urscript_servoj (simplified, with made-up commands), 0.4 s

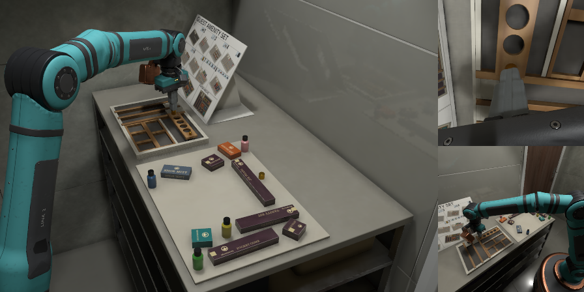R joints -50 20 85 0 75 -67, 571 601 63, 0 0 -100, -89 -45 -1, 0. Camera 311 -718 744, 26 81 -53, 95 -31 1
servoj([-0.8665, 0.3441, 1.4819, -0.0018, 1.3078, -1.1758])
rq_move(255)

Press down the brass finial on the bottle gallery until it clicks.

servoj([-0.8668, 0.3419, 1.4756, -0.0028, 1.3213, -1.1757])
